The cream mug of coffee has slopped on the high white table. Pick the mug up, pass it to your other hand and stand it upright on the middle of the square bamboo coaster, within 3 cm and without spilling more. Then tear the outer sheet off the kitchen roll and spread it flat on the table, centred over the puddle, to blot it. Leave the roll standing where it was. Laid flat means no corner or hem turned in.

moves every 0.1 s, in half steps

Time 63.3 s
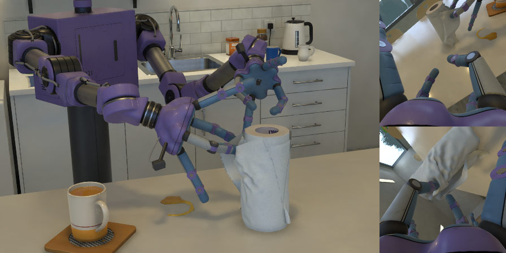C517 R522610565593536494507500600031t500474679i646500658m500525678r354500657 L547607634502541409405474486037t500529679i646500657m500472679r355500659

hold
hold
hold
hold
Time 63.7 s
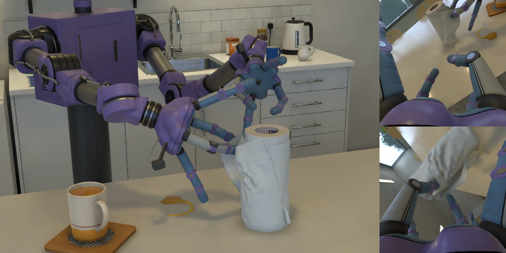C517 R522610565593537494507500600031t500474679i646500658m500525678r354500657 L547607634502541409405474486037t500529679i646500657m500472679r355500659

R498502500t500505500m500496501
R494504501
R490508502t500506500m500495500
R487510504t500504498m500495497r501500501
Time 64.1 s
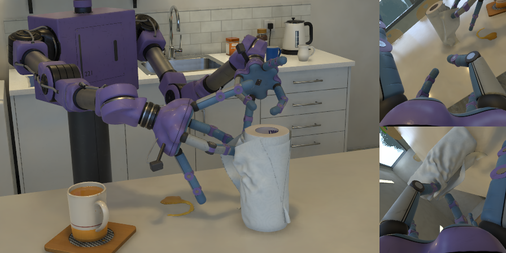C517 R521611566592537493507500600022t500480679i646500658m500521679r354500657 L547607634502541409405474486037t500529679i646500657m500472679r355500659

R485510507t500508496i497500502m500488494r505500504
R483510507t500501500i500500499m500499500r501500500
R487508504t500498502i501500499r499500499
R492504503
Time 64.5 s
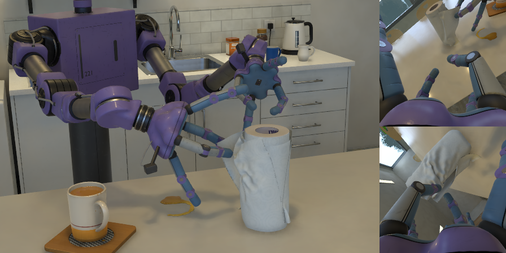C517 R518613567593537493507500600017t500481679i646500658m500518678r355500658 L547607634502541409405474486037t500529679i646500657m500472679r355500659

R498502502
hold
hold
hold
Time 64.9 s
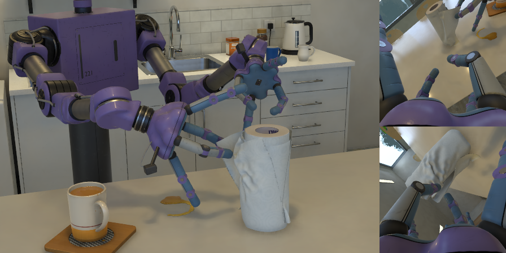C517 R518613567593537494507500600019t500480679i646500658m500519678r354500657 L547607634502541409405474486037t500529679i646500657m500472679r355500659

hold
R500502502t500506500m500496501
R503502504
R503502504t500506500m500495500
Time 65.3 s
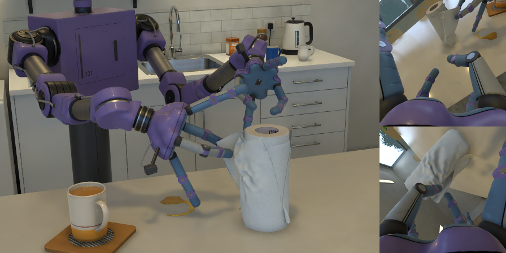C517 R518613567593537494507500600011t500486679i646500658m500516680r354500657 L547607634502541409405474486037t500529679i646500657m500472679r355500659

R503502504t500506499m500493499
R503502504t500506499m500494499
R503502504t500506500m500494500
R503500504t500505500m500494500
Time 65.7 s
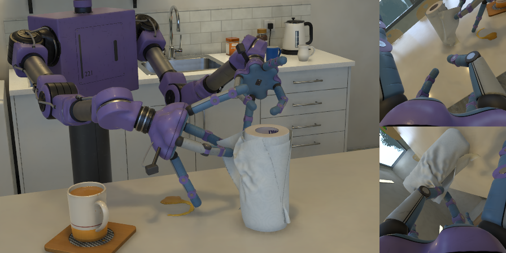C517 R518614568593537494507500600000t500492679i646500658m500511680r354500657 L547607634502541409405474486037t500529679i646500657m500472679r355500659

Rt500505500m500494501
R500500500t500507500m500492500
Rt500511497m500487495r501500501
Rt500520487i495500504m500470483r506500505
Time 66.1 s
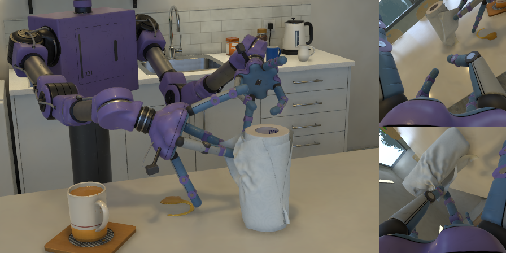C517 R518614568593537494507500600000t500492683i646500658m500510683r354500657 L547607634502541409405474486037t500529679i646500657m500472679r355500659

Rt500532478i493500506m500454468r507500506
Rt500535474i492500506m500449462r508500506
Ri492500506r508500506
Ri492500506m500451462r508500506
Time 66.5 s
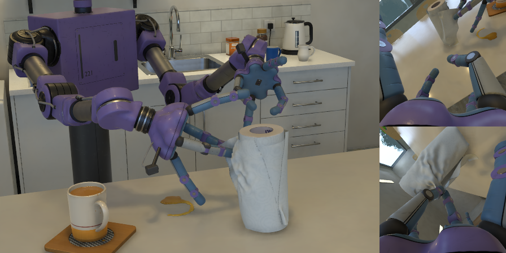C517 R518614568593537493507500600000t500491682i636500665m500508683r364500665 L547607634502541409405474486037t500529679i646500657m500472679r355500659

Ri492500505r508500505
Ri492500505r508500505
Ri492500505m500450461r508500505 L502500500
R500500500i492500505r508500505
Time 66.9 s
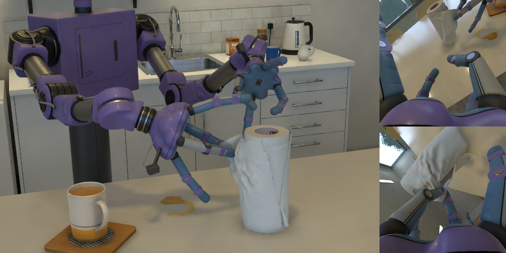C517 R519614569593537494507500600000t500492681i627500671m500509683r373500671 L548607634502541409405474486037t500529679i646500657m500472679r355500659

Ri491500505r509500505 L500498500
Ri492500504r509500504
Ri494500503r507500503
Ri495500502
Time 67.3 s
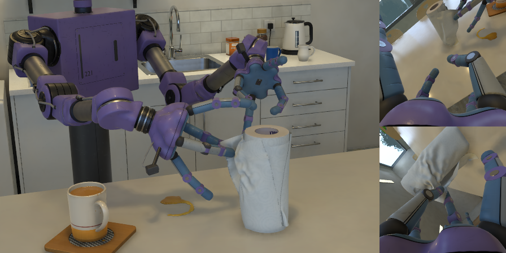C517 R519614568593537494507500600000t500492681i618500676m500509683r383500676 L548607634502541409405474486037t500529679i646500657m500472679r355500659

R500500500r502500501 L500500500
hold
hold
hold
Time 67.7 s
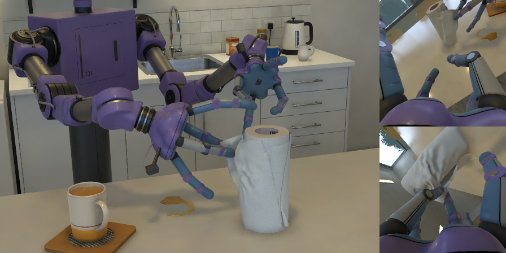C517 R518614568593537494507500600000t500492681i615500677m500509683r384500677 L548607634502541409405474486037t500529679i646500657m500472679r355500659

hold
hold
hold
hold
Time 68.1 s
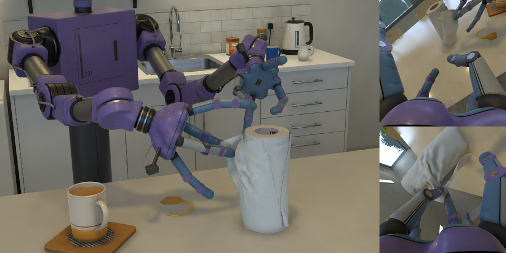C517 R518614568593537494507500600000t500492681i615500677m500509683r384500677 L548607634502541409405474486037t500529679i646500657m500472679r355500659

hold
hold
hold
hold
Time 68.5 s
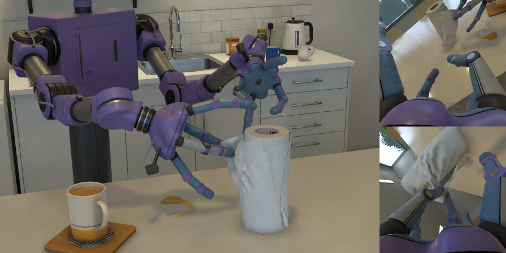C517 R518614568593537494507500600000t500492681i615500677m500509683r384500677 L548607634502541409405474486037t500529679i646500657m500472679r355500659

hold
hold
hold
hold
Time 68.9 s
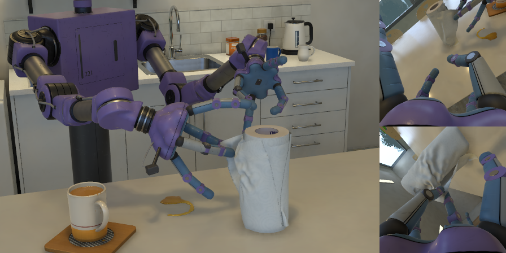C517 R518614568593537494507500600000t500492681i615500677m500509683r384500677 L548607634502541409405474486037t500529679i646500657m500472679r355500659

hold
hold
hold
hold
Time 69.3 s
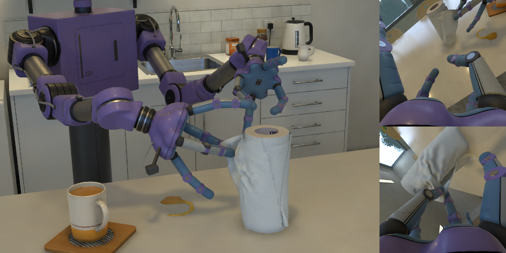C517 R518614568593537494507500600000t500492681i615500677m500509683r384500677 L548607634502541409405474486037t500529679i646500657m500472679r355500659

hold
hold
hold
hold
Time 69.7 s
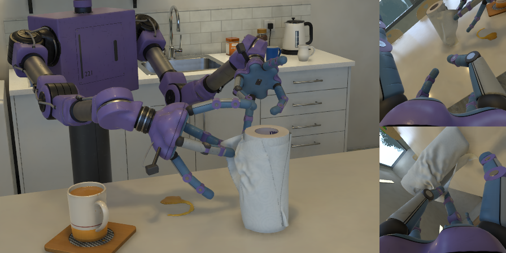C517 R518614568593537494507500600000t500492681i615500677m500509683r384500677 L548607634502541409405474486037t500529679i646500657m500472679r355500659

hold
hold
hold
hold
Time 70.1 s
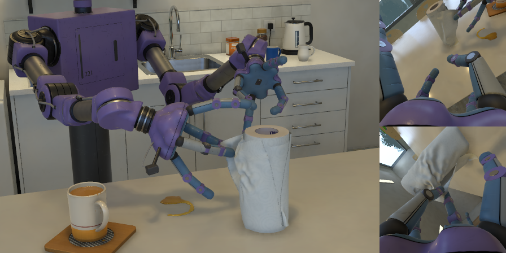C517 R518614568593537494507500600000t500492681i615500677m500509683r384500677 L548607634502541409405474486037t500529679i646500657m500472679r355500659

hold
hold
hold
hold
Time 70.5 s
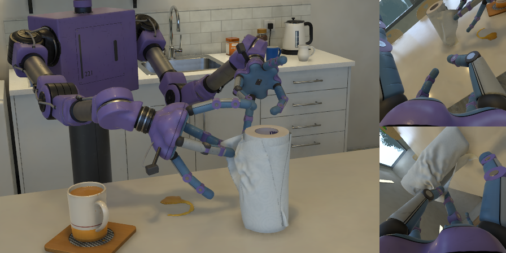C517 R518614568593537494507500600000t500492681i615500677m500509683r384500677 L548607634502541409405474486037t500529679i646500657m500472679r355500659

hold
hold
hold
hold
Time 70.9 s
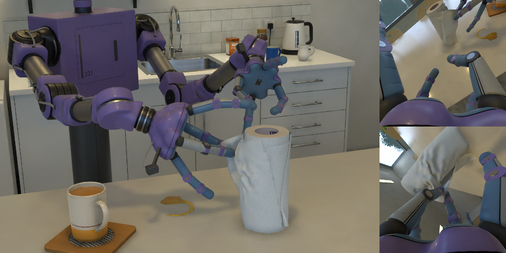C517 R518614568593537494507500600000t500492681i615500677m500509683r384500677 L548607634502541409405474486037t500529679i646500657m500472679r355500659

hold
hold
hold
hold
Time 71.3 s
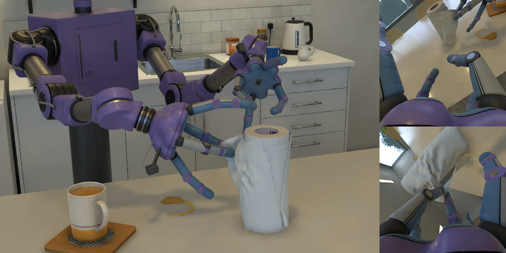C517 R518614568593537494507500600000t500492681i615500677m500509683r384500677 L548607634502541409405474486037t500529679i646500657m500472679r355500659

hold
hold
hold
R501498504500502500500
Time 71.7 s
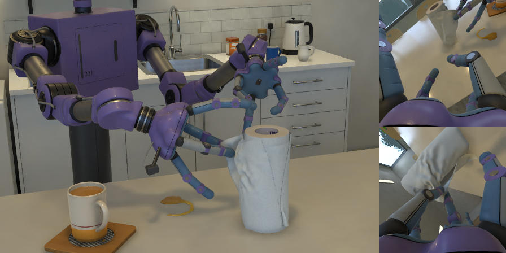C517 R518614568593537493507500600000t500493681i615500677m500509683r384500677 L548607634502541409405474486037t500529679i646500657m500472679r355500659

R503494508500504502500
R507490515500508502500
R510486523500510500500
R511488531500512500500
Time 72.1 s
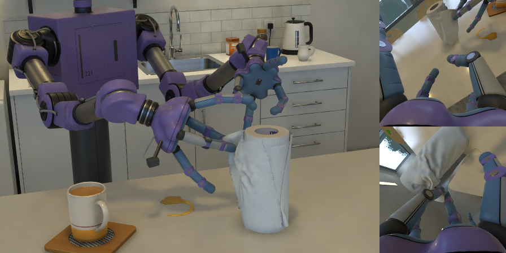C517 R520611572592538488514500599000t500492681i615500677m500509683r384500677 L548607634502541409405474486037t500529679i646500657m500472679r355500659

R514486534500514500500
R518486537500512500500
R520486535500512498500
R522488533500512500500
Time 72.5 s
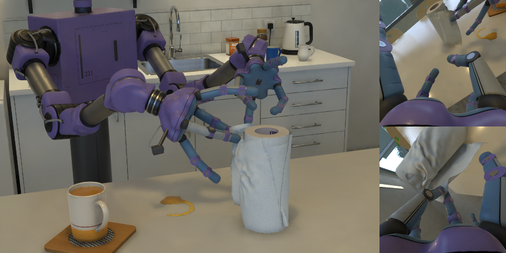C517 R524608579590538478523500597000t500492681i615500677m500509683r384500677 L548607634502541409405474486037t500529679i646500657m500472679r355500659

R524488533500510500500
R527488530498510500500t500534476
R529492528500510500500
R531494527500510500500
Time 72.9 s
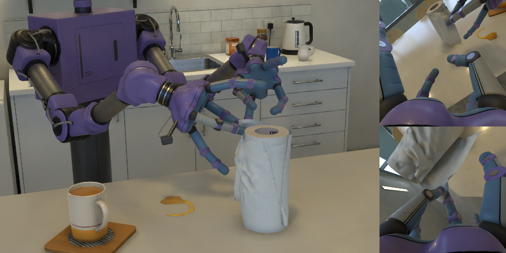C517 R529606585588538472531500595000t500493681i615500677m500510684r384500677 L548607634502541409405474486037t500529679i646500657m500472679r355500659

R533496525500510500500
R530496521500508500500
R525496518500506500500
R516498511500506500500
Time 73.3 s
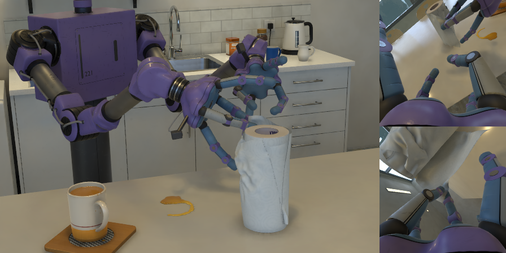C517 R535605590586538467536500593000t500493681i615500677m500510684r384500677 L548607634502541409405474486037t500529679i646500657m500472679r355500659

R512500508
hold
hold
hold
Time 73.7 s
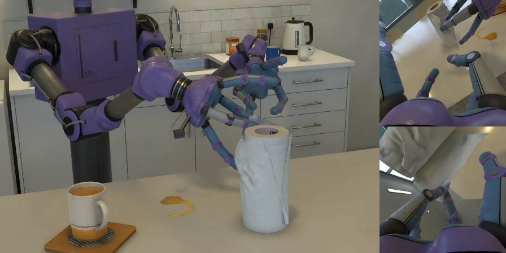C517 R536606590586538466537500593000t500493681i615500677m500510684r384500677 L548607634502541409405474486037t500529679i646500657m500472679r355500659

hold
hold
hold
hold
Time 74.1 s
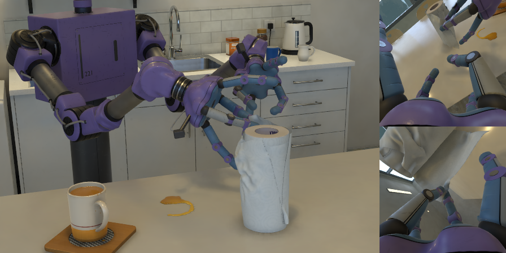C517 R536606590586538466537500593000t500493681i615500677m500510684r384500677 L548607634502541409405474486037t500529679i646500657m500472679r355500659

hold
R502498500 L499502494498500500500
R504498499502502500500 L496502487494500499500
R506498501504502497500 L493504473491500497500
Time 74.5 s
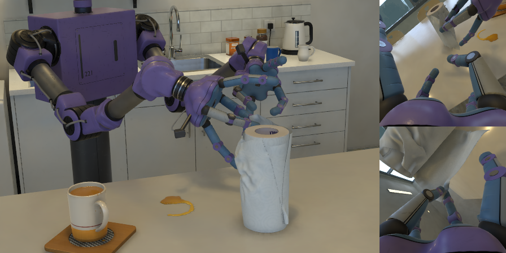C517 R537605590586538465538499593000t500493681i615500677m500510684r384500677 L547607632502538408404474487037t500529679i646500657m500472679r355500659

R506498501506502497500 L490506463488500498500
R508496501508502499500 L488508453484500499500
R512492502510502498500 L487510445481500497500
R512492502512502498500 L486508441479500495500
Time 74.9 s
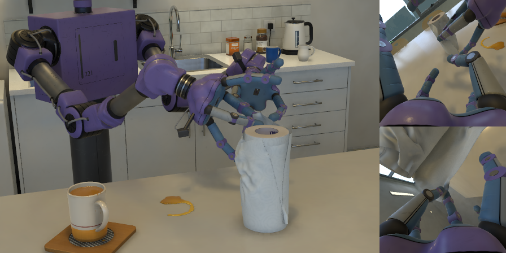C517 R539604590586539467539492592000t500493681i615500677m500510684r384500677 L545609621502527404404474491037t500529679i646500657m500472679r355500659

R512494500512502498500 L486508443479500495500
R510494500508502499500 L488506451483500497500
R508496501506502499500 L489506459485500496500
L493504471489500498500
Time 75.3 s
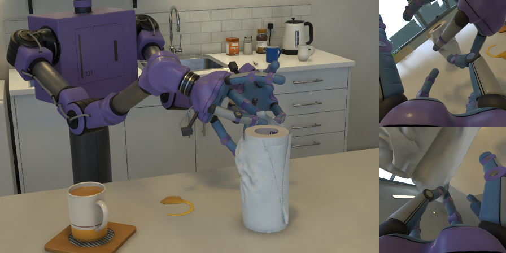C517 R541603591586540468540487591000t500493681i615500677m500510684r384500677 L542610611502516401403476494037t500529679i646500657m500472679r355500659

R502498500502500500500 L495502483494500499500
hold
L500502498498500500500
hold
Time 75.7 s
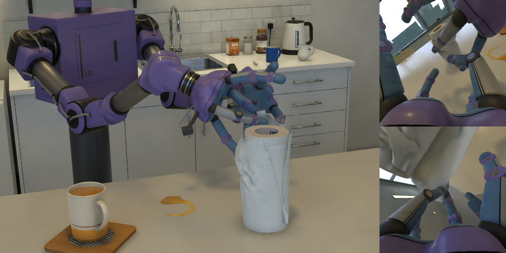C517 R541603591586540468540486591000t500493681i615500677m500510684r384500677 L542610609502514401403476495037t500529679i646500657m500472679r355500659

hold
hold
hold
hold
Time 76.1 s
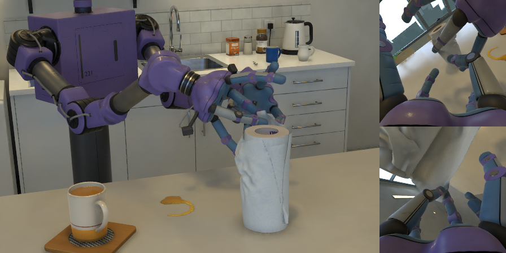C517 R541603591586540468540486591000t500493681i615500677m500510684r384500677 L542610609502514401403476495037t500529679i646500657m500472679r355500659

hold
hold
hold
R498500502502500502500 L498500502500502502500
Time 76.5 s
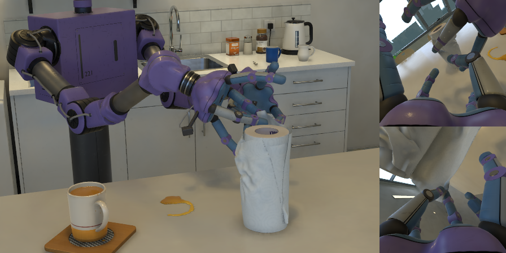C517 R541603591586540468540486591000t500493681i615500677m500510684r384500677 L542610609502514401403476495037t500529679i646500657m500472679r355500659

R499502504503500504500 L498500502501502504500
R497502509503500508500 L497504505501502508500
R496504511504502512500 L495506507500504510500
R494504513505502515500 L493508509500506514500
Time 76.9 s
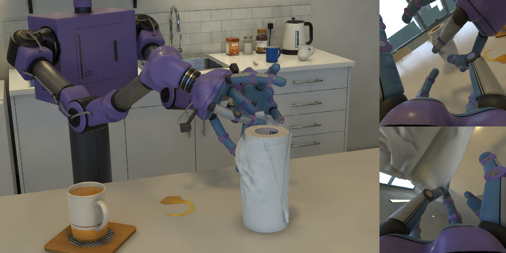C517 R540604592583547469542486590000t500493681i615500677m500510684r384500677 L541611610498514401405470497037t500529679i646500657m500472679r355500659

R493506517505502517500 L494508511501508518500
R493506517507502517500 L492510512501508518500
R493506517507502517500 L492510512501508518500
R494504513507500515500 L491508510501506516500
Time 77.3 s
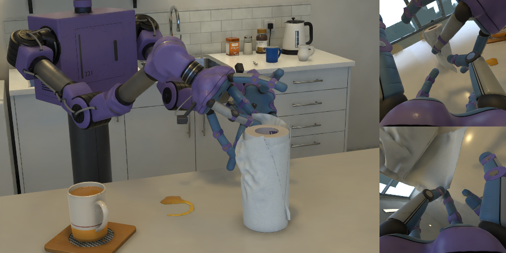C517 R538606596576558470545488589000t500493681i615500677m500510684r384500677 L539612613491514401410457502037t500529679i646500657m500472679r355500659

R494504511504500513500 L495506509502504512500
R495502509504500510500 L497506507501504508500
R499502506503500506500
R500502502501500504500
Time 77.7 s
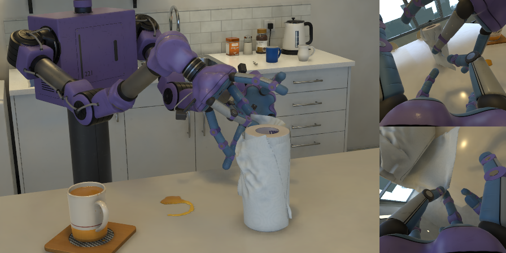C517 R537607598572563471545489588000t500493681i615500677m500510684r384500677 L538613614489514402412452503037t500529679i646500657m500472679r355500659

hold
hold
hold
hold
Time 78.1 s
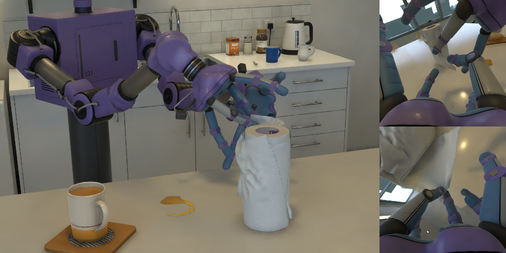C517 R537607598572563471545489588000t500493681i615500677m500510684r384500677 L538613614489514402412452503037t500529679i646500657m500472679r355500659

hold
hold
hold
hold
